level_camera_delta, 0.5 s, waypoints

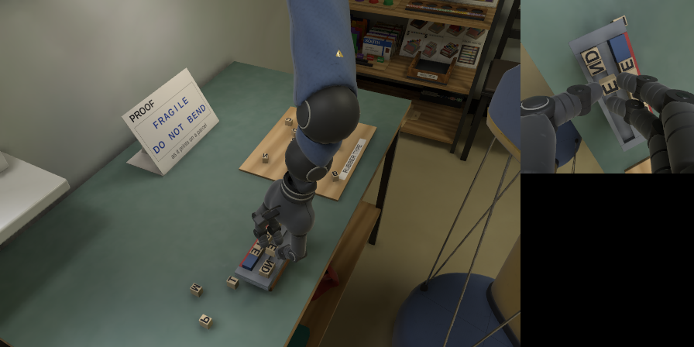R 3 689 555, -21 97 11, -56 -22 80, 9, tips 0 -17 175, 15 20 178, -15 10 175. Camera 797, -3 66 75, 100 4 0

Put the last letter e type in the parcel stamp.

R502511497500502501491t500507498i500485494m500501500
